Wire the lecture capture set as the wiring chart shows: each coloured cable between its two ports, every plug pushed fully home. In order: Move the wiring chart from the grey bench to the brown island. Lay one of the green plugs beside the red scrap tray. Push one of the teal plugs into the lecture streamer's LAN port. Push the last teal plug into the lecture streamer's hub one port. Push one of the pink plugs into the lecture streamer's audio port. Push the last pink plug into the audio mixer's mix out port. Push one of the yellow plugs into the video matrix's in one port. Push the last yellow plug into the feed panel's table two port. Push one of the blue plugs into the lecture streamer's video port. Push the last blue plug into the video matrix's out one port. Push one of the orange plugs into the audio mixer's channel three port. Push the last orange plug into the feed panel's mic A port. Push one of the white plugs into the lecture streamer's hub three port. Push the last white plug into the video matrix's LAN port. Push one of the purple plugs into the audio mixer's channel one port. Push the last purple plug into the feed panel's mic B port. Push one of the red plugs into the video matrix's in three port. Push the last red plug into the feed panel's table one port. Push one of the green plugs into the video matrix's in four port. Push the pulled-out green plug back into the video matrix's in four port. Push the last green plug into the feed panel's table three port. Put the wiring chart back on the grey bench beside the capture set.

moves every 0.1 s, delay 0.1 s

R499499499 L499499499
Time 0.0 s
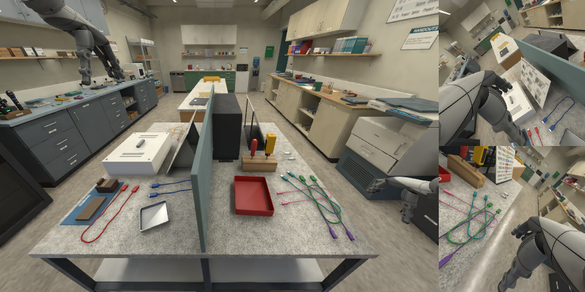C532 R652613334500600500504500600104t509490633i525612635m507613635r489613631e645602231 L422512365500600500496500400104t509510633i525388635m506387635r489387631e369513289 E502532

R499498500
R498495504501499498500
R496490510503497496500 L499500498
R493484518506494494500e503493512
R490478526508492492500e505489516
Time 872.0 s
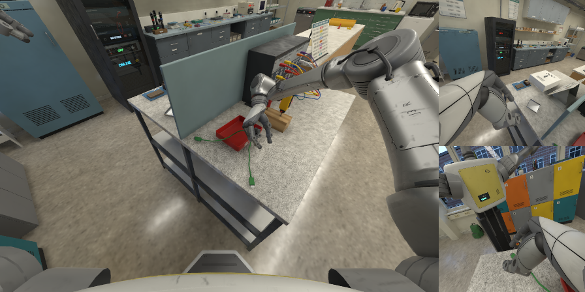C549 R543600344536564432411501454020t514525634i517576635m507547580r489543571e589530330 L397517350554576536556500417018t515473634i516426636m507453580r489457571e352517238 E500548

R496533499500536501500e545528484
R498533500500534501500
R499531500500524501500
R499526499500513501500
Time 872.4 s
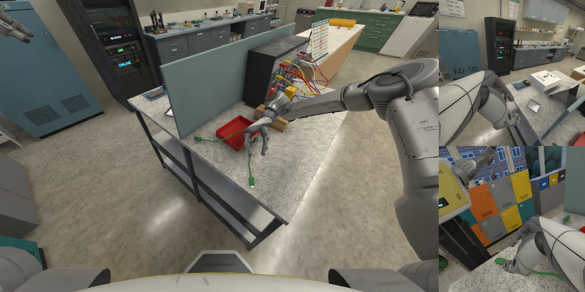C548 R539614343499563422400501502020t514525634i517576635m507547580r489543571e606540324 L396517350554576536556500417018t515473634i516426636m507453580r489457571e351517238 E500548

R499515499501505501500
hold
R501500500
hold
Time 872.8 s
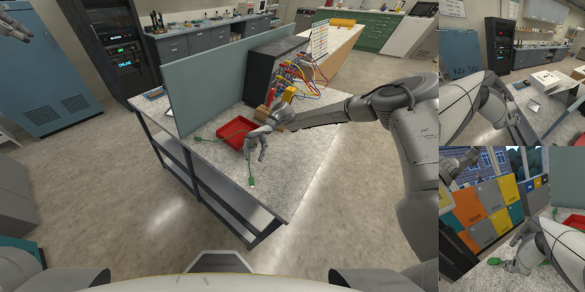C549 R538621343490563423401500513020t514525634i517576635m507547580r489543571e609545322 L396517350554576536556500417018t515473634i516426636m507453580r489457571e351517238 E500548

R501500497
R499503487
R498507476
R497511471
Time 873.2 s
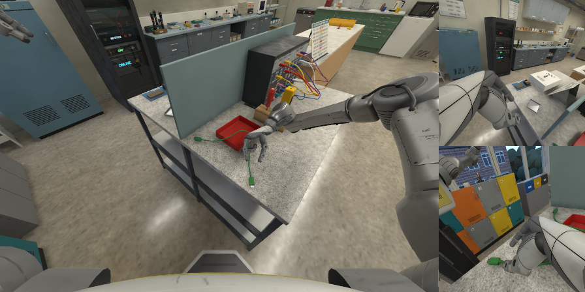C549 R537622342490563423401500513020t514525634i517576635m507547580r489543571e610545322 L396517350554576536556500417018t515473634i516426636m507453580r489457571e351517238 E500548

R497513472
R498515477500501501500
R499515482
R499514488
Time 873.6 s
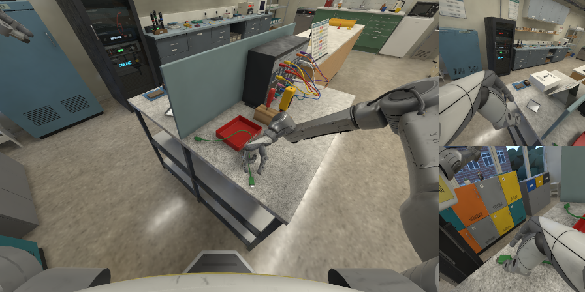C548 R536628330489563423401500514020t514525634i517576635m507547580r489543571e615548319 L396517350554576536556500417018t515473634i516426636m507453580r489457571e351517239 E500548

R499514492
R500512495 L501499499
R501510497
R501506498
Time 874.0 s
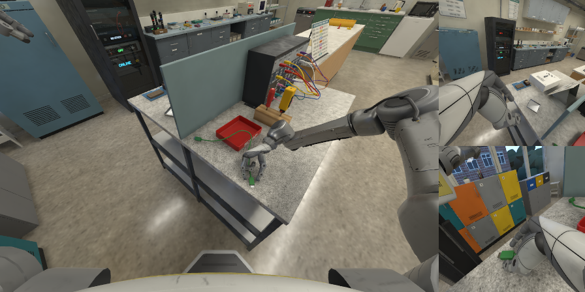C548 R535633327489563423401499514020t514525634i517576635m507547580r489543571e614551319 L396517350554576536556500417018t515473634i516426636m507453580r489457571e351517239 E500548

Rt501503500i500499500
Rt501505500i500495500
hold
R500504498501500501500t501505500i500495500
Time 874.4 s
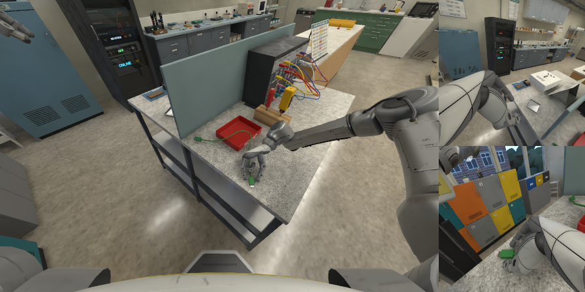C548 R535634328490563423401500514019t514526634i517575635m507547580r489543571e614551319 L396517350554576536556500417018t515473634i516426636m507453580r489457571e351517239 E500548

R500504498t501506500i500495500
Ri500495500
Rt501507500i500495500
Rt501508499i500494500
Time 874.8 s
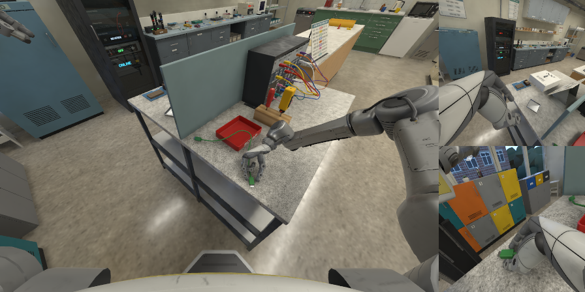C548 R535634328490563423401501514015t515526635i517568636m507547580r489543571e614551319 L396517350554576536556500417018t515473634i516426636m507453580r489457571e351517239 E500548

Rt501509499i500494500
Rt502510499i501494500
Ri501494500
Rt501506499i500498499
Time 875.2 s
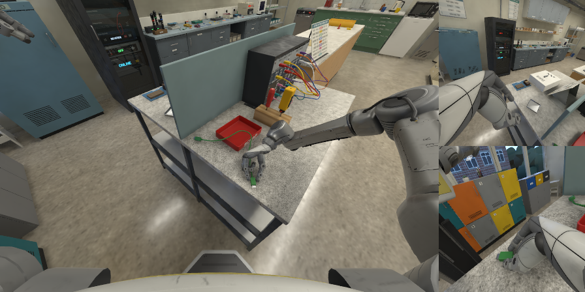C548 R535634328490563423401501514011t515527635i517562636m507547580r489543571e614551319 L396517350554576536556500417018t515473634i516426636m507453580r489457571e351517239 E500548

Rt501512497i501492497m500500499r500500499
Rt502519495i502486494m500500496r500500497
Rt503524493i503483493
Rt503524494i503485494m500500497r500500497
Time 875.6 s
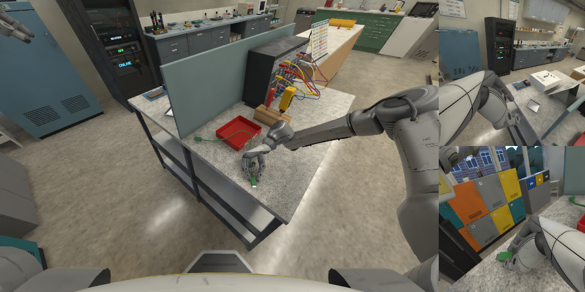C548 R535634328490563423401501514009t515527635i518559635m507547579r489543570e614551319 L396517350554576536556500417018t515473634i516426636m507453580r489457571e351517239 E500548

Rt503524493m500500497r500500497
Rt503523493m500500497r500500497
Rt503523493m500500497r500500497
Rt503523494m500500497r500501497
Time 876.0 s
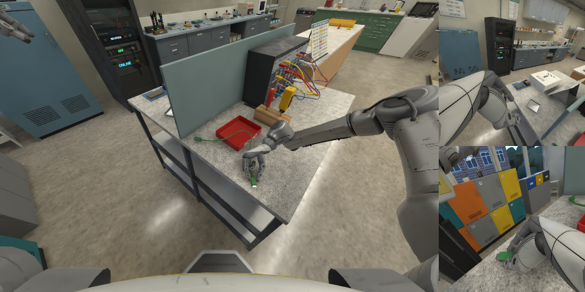C548 R535634328490563423401501514009t515528635i519559635m507547574r489544566e614551319 L396517350554576536556500417018t515473634i516426636m507453580r489457571e351517239 E500548

Rt503523494m500500497r500501497
Rt503523494m500500497r500501497
Rt503523494m500500497r500501498
Rt503523494m500501497r500501498
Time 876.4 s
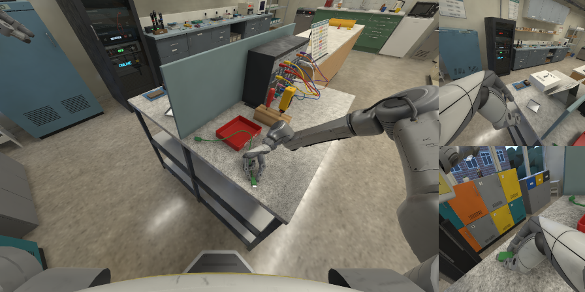C548 R535634328490563423401501514009t515528635i519559635m507547570r489545562e614551319 L396517350554576536556500417018t515473634i516426636m507453580r489457571e351517239 E500548

hold
R500501498t503527492i502482492r500501499
R500487498t505536487i504473486
R499470499500498501500t505537486i505471485
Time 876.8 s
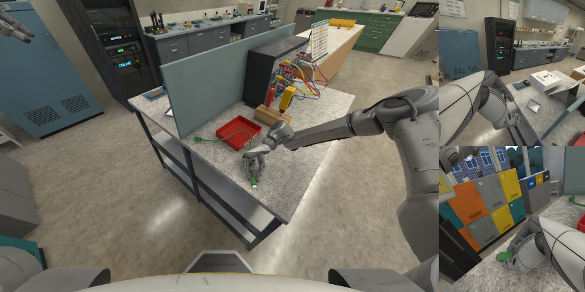C548 R535634328490563423401501514009t515529635i518559635m507548568r489546560e614551319 L396517350554576536556500417018t515473634i516426636m507453580r489457571e351517239 E500548

R498456500500487501500t504533488i505473487e487471508
R497453500500475501500t504535487i505472486e469471518
R496454502499467500500t505536486i506470484e456474523
R495457503499464499500t505536486e450478523
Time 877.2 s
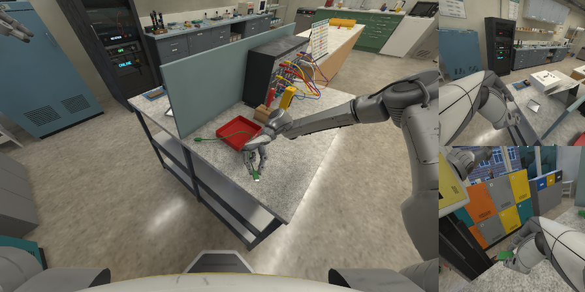C548 R535619328502564423400499497008t515530635i518560635m507548568r489546560e610540322 L396517350554576536556500417018t515473634i516426636m507453580r489457571e351517239 E500548

R495459503499463499500t505535486e446478521
R496459503499463499500t505536486i506470484
R497458502499463499500t505535486
R497458502499463499500t505535486
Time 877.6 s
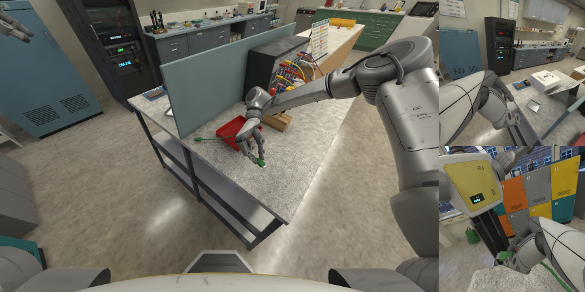C549 R535602329540563433414500448007t515530635i517560635m507548568r489546560e591530329 L396517350554576536556500417018t515473634i516426636m507453580r489457571e352517238 E500548

R497459502499463498500t505535486
R496459502499463498500t505535486
R496459501499463498500t505535486e454469497
R497458501500463498500t505535486e446450487
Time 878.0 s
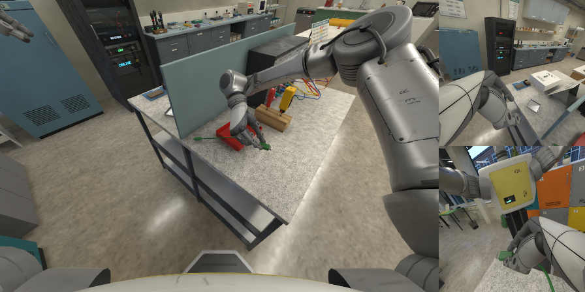C549 R535583332571562466457500410007t515530635i518560635m507548568r489546560e570516331 L397517350554576536556500417018t515473634i516426636m507453580r489457571e352517239 E500548

R498458500500463498500t505535486e441437476
R498457500500463498500t505535486e446438468
R499458500500463498500t505535486e459447466
R500458501500463498500t505535486e472453465
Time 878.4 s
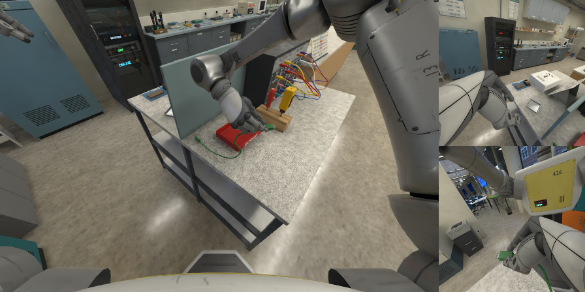C548 R534568334579561501501501400007t515530635i518560635m507548568r489546560e554497323 L397517350554576536556500417018t515473634i516426636m507453580r489457571e352517239 E500548

R502459501500463499500t505535486e479452460
R503459501501464499500t505535486e483450453
R504458500501464499500t505535486e493452450
R504457499501463499500t505535486e508458453
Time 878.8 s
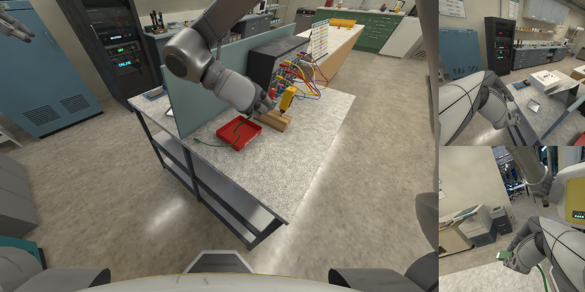C549 R534552337569560541551501414007t515530635i518560635m507548568r489546560e545476306 L397517350554576536556500417018t515473634i516426636m507453580r489457571e352517239 E500548

R506457498501463499500t505535486
R508458498501464499500t505535486
R510459498501464499500t505535486
R511458498501465499500t505535486
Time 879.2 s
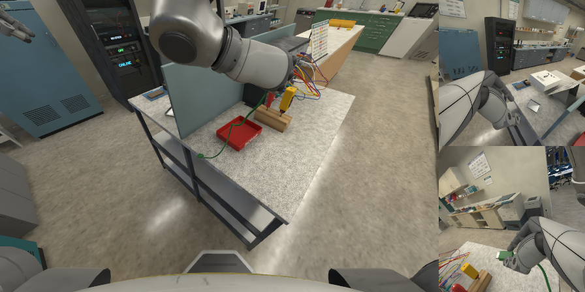C548 R535533339535558573590501457007t515530635i518560635m507548568r489546560e560458284 L397517350554576536556500417018t515473634i516426636m507453580r489457571e352517239 E500548

R513452496501469499500t505535486
R515447494501475499500t505535486
R515449493501486500500t505535486
R513455494501495500500t505535486
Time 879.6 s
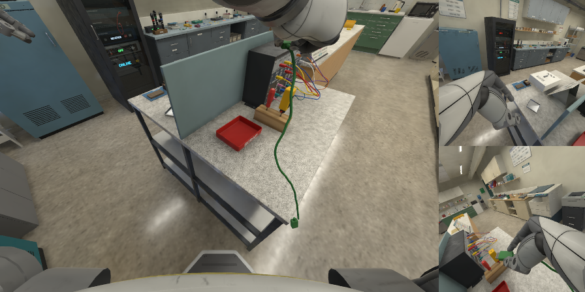C548 R538515338505558581600500494007t515530635i518560635m507548568r489546560e580455271 L397517350554576536556500417018t515473634i516426636m507453580r489457571e352517239 E500548

R509464496t505535486
R507473497t505535486
R505485497t505535486
Rt503528491i504476489
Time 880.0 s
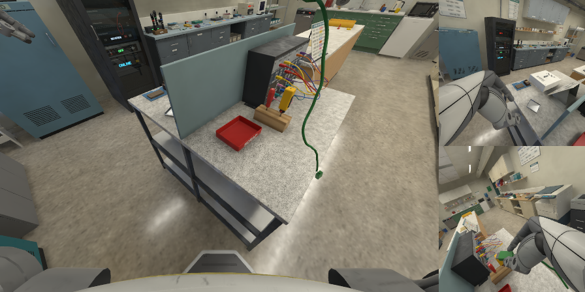C548 R542499336501558582600500498007t515530635i518560635m507548568r489546560e591455262 L396517351554576536556500417018t515473634i516426636m507453580r489457571e352517239 E500548

Rt502519495i502484494m500501499r500501499
Rt502518495i502485494
Rt502518495
Rt502518495m500499501r500500501
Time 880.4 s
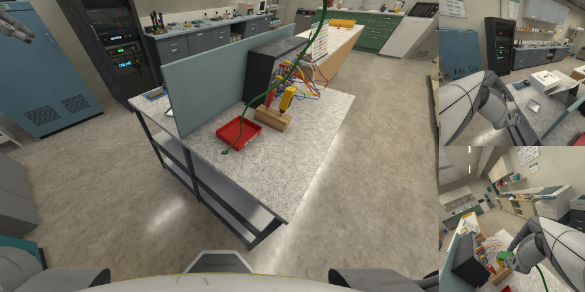C548 R542499336501557582600500498009t515530635i517560636m507549567r489547559e591455262 L396517351554576536556500417018t515473634i516426636m507453580r489457571e352517239 E500548

Rt502518495
Rt502518495
Rt502518495
Rt502518495
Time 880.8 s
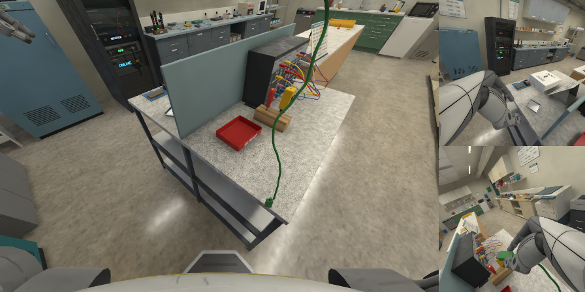C548 R542499336502557582600500498008t515530635i517561636m507548568r489547560e591455262 L397517351554576536556500417018t515473634i516426636m507453580r489457571e352517239 E500548

Rt502518495
Rt502518495
Rt502518495
Rt502518495
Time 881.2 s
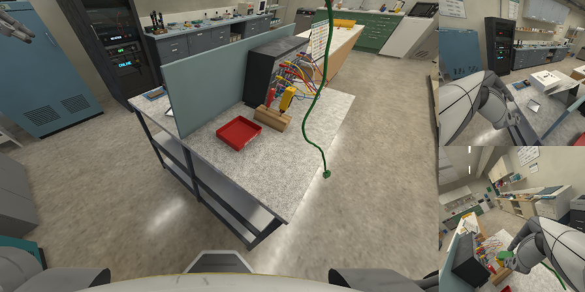C548 R542499336502557582600500498008t515530635i517561636m507548568r489547560e591455262 L396517351554576536556500417018t515473634i516426636m507453580r489457571e352517239 E500548

Rt502518495
Rt502518495
Rt502518495
Rt502518495
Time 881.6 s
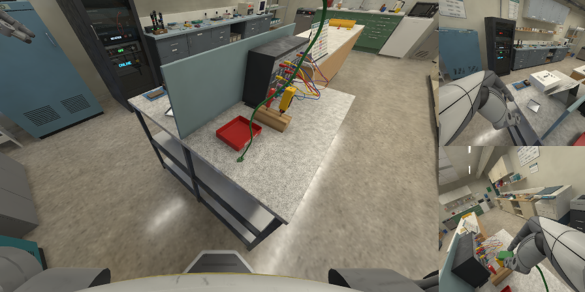C548 R542499336502557582600500498008t515530635i517561636m507548568r489547560e591455262 L396517351554576536556500417018t515473634i516426636m507453580r489457571e352517239 E500548

Rt501518495
Rt501518495
Rt501518495
Rt501518495
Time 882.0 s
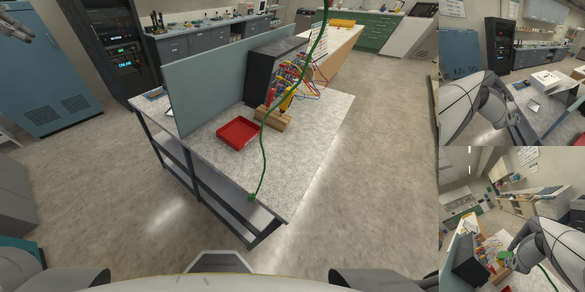C548 R542499336502557582600500498008t515530635i517561636m507548568r489547560e591455262 L396517351554576536556500417018t515473634i516426636m507453580r489457571e352517239 E500548

Rt501518495
Rt501518495
Rt501518495
Rt501518495
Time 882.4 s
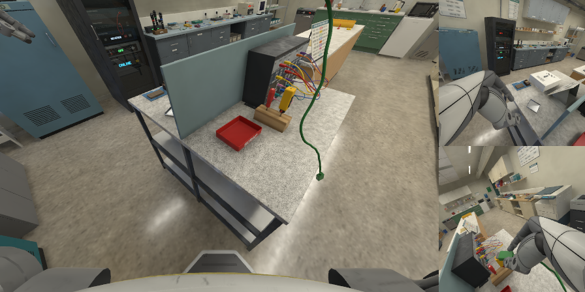C548 R542499336502557582600500498008t515530635i517561636m507548568r489547560e591455262 L397517351554576536556500417018t515473634i516426636m507453580r489457571e352517239 E500548

Rt501518495
Rt501518496
Rt501518496
Rt501518495
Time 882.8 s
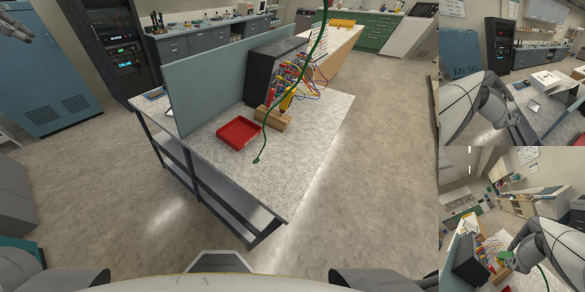C548 R542499336502557582600500498008t515530635i517560636m507548568r489547560e591455262 L396517351554576536556500417018t515473634i516426636m507453580r489457571e352517239 E500548

Rt501518495
Rt501518495
Rt501518495
Rt501518495i503484494
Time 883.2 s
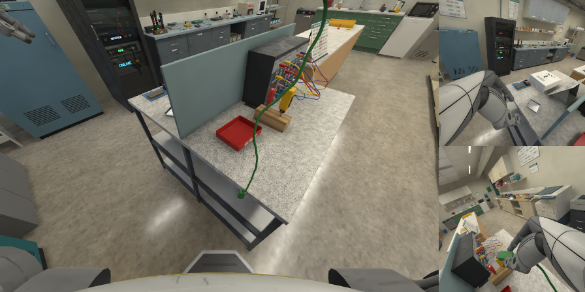C548 R542499336502557582600500498008t515530635i517561636m507548568r489547560e591455262 L396517351554576536556500417018t515473634i516426636m507453580r489457571e352517239 E500548

Rt501518495
Rt501518495
Rt500518495
Rt500518495 B499498502
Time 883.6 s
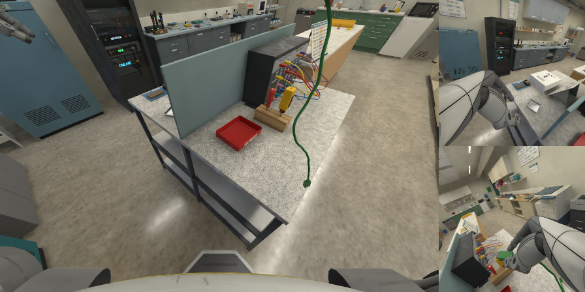C548 R542499336502557582600500498008t515530635i518561636m507548568r489547560e591455262 L396517351554576536556500417018t515473634i516426636m507453580r489457571e352517239 E500548

Rt500518495 B493492507
R502499499t500518495 B485483515
Rt500518495 B477473524
R506498493t500518495 B471464532
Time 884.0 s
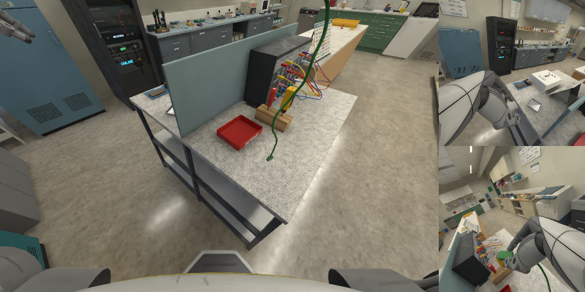C549 R542499336502557582600500498008t515530635i518561636m507548568r489547560e592455260 L397518350554576536556499417018t515473634i516426636m507453580r489457571e353517238 E500548

Rt500518495 B465456538
Rt500518495 B461451542
Rt500518495 B459449545
Rt500518495 B459448545
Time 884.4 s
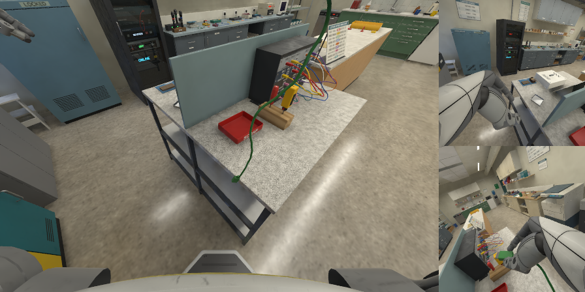C548 R543499336502557582600500498008t515530635i518561636m507548568r489547560e593455262 L397517350554576536556500417018t515473634i516426636m507453580r489457571e354517235 E500548

Rt500518495 B460449544
Rt500518495 B463453541
Rt500518495 B467459537
Rt500518495 B472466530
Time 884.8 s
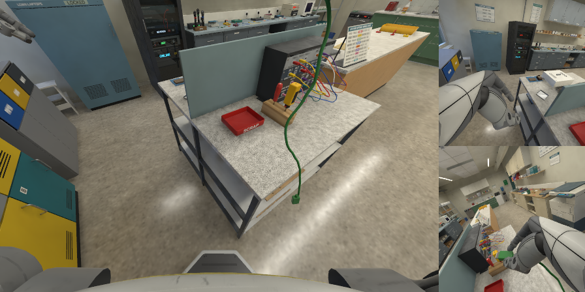C548 R542499336502557582600500498008t515530635i518561636m507548568r489547560e590455263 L397517351554576536556500417018t515473634i516426636m507453580r489457571e351517240 E500548

Rt500518495 B479476522
Rt500518495 B488486513
Rt500518495 B496493506
Rt500518495 B499491507
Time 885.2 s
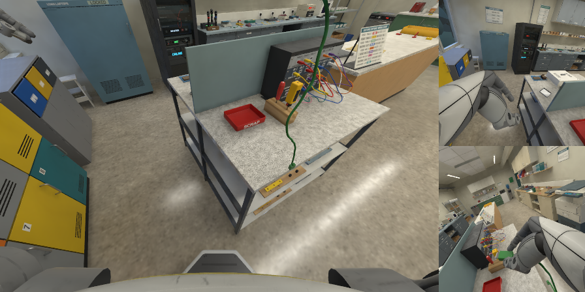C548 R542499337501557582600500498008t515530635i518561636m507548568r489547560e589455264 L396517351553576536556500417018t515473634i516426636m507453580r489457571e350517241 E500548

Rt500518495 B499481514
Rt500518495 B498468524
Rt501518495 B498457532
Rt501518495 B498448539
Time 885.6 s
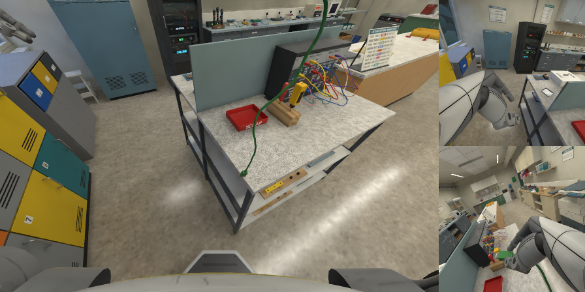C549 R543499336502557582600500498008t515530635i518561636m507548568r489547560e594455261 L397518351554576536556499417018t515473634i516426636m507453580r489457571e354517239 E500548

Rt501518495 B498441545
Rt501518495 B498435550
Rt501518495 B498432552
Rt501518495 B498431553
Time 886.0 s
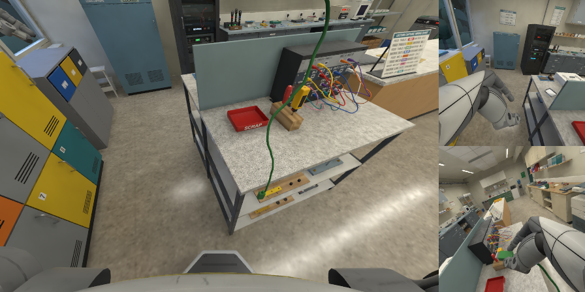C548 R542499336502557582600500498008t515530635i518561636m507548568r489547560e594455264 L397517351554576536556500417018t515473634i516426636m507453580r489457571e355517237 E500548

Rt501518495 B498433552
Rt501518495 B498436549
Rt501518495 B498442544
Rt501518495 B498449539
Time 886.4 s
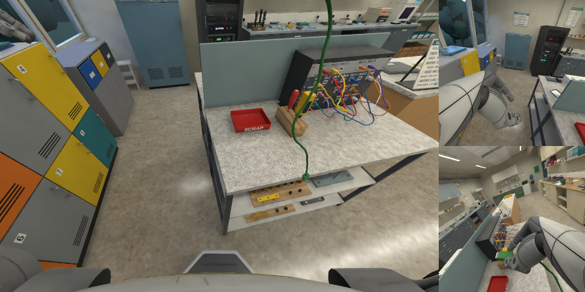C548 R542499336501557582600500498008t515530635i518561636m507548568r489547560e590455263 L397517351554576536556500417018t515473634i516426636m507453580r489457571e351517240 E500548

Rt501518495 B498459532
Rt501518495 B498470523
Rt501518495 B499482514
Rt501518495 B500492506
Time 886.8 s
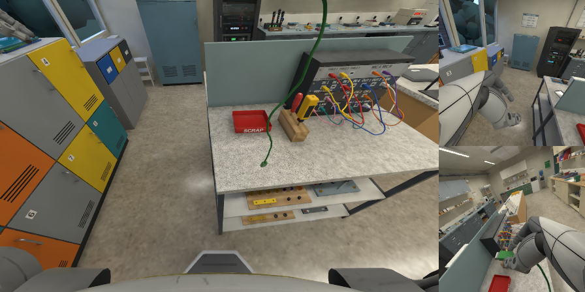C548 R542499336501557582600501498008t515530635i518561636m507548568r489547560e589455263 L396517351553576536556500417018t515473634i516426636m507453580r489457571e350517239 E500548

Rt501518495 B500494501
Rt501518495 B501490500
Rt501518495 B502483501
Rt501518495 B502476502
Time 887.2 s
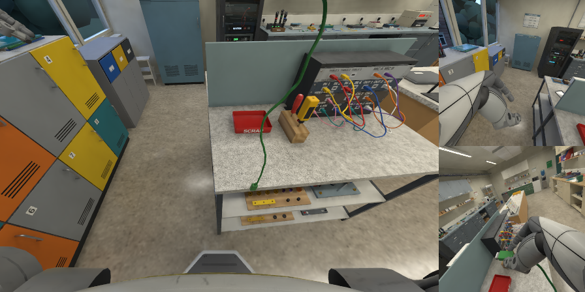C548 R542499336502557582600500498008t515530635i518561636m507548568r489547560e592455263 L396518351554576536556500417018t515473634i516426636m507453580r489457571e353517239 E500548

Rt501518495 B503468503
Rt501518495 B504461504
Rt501518495 B505456504
Rt501518495 B505451504
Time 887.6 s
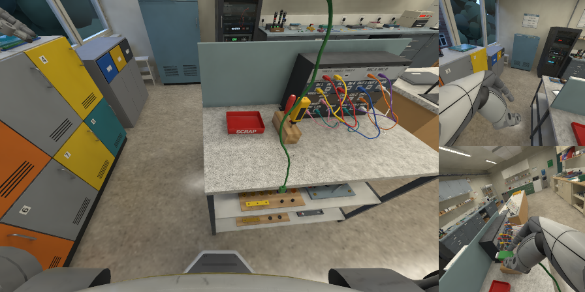C548 R543499336502557582600500498008t515530635i518561636m507548568r489547560e592455263 L397517351554576536556500417018t515473634i516426636m507453580r489457571e352517240 E500548

Rt501518495 B506445505
Rt501518495 B506440506
Rt501518495 B506437506
Rt501518495 B507433506
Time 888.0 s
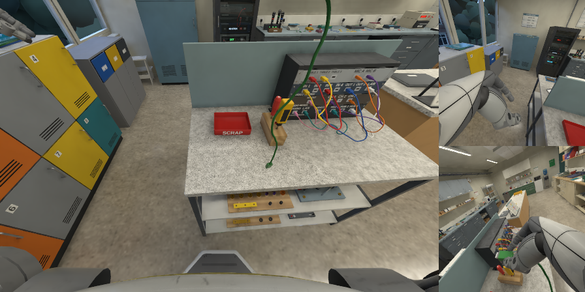C548 R543499336502557582600500498008t515530635i518561636m507548568r489547560e595455263 L397517351554576536556500417018t515473634i516426636m507453580r489457571e356517239 E500548

Rt501518495 B507429507
Rt501518495 B508427507
Rt501518495 B508426507
Rt501518495 B508424507
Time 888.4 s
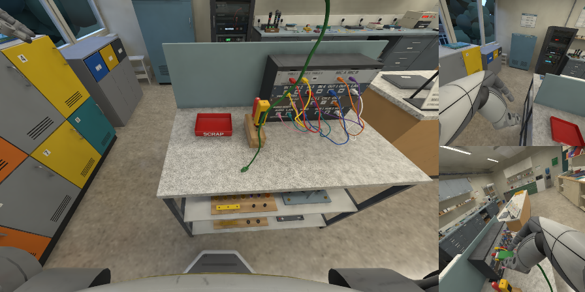C548 R542499336502557582600500498008t515530635i518561636m507548568r489547560e595455263 L397517351554576536556500417018t515473634i516426636m507453580r489457571e356517240 E500548

Rt501518495 B507424507
Rt501518495 B508425507
Rt501518495 B508426507
Rt501518495 B508427507
